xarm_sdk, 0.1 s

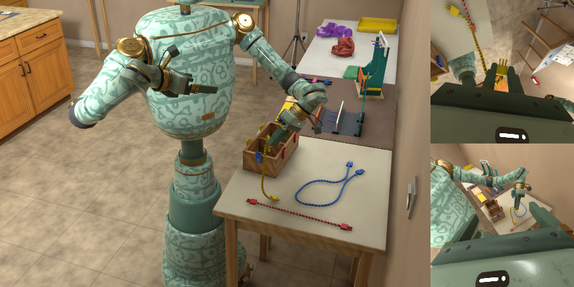R 413 -195 568, -7 93 -37, 100 8 0, 110. L 457 59 293, -25 -60 -76, 25 -80 55, 24. Base. Camera 1370 -780 1068, -71 47 -53, 57 82 -3
right.set_servo_cartesian([412.8, -194.6, 567.8, 179.8, -68.2, 94.6])
right.set_gripper_position(850)
left.set_servo_cartesian([456.8, 58.7, 293.3, 144.4, 20.6, 3.4])
left.set_gripper_position(183)
base.move(0.0, 0.0, 0.0)

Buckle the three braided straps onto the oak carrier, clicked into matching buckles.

right.set_servo_cartesian([412.4, -194.4, 568.0, 179.8, -68.2, 94.6])
left.set_servo_cartesian([438.3, 4.7, 303.5, 147.2, 26.5, 0.4])
left.set_gripper_position(1)
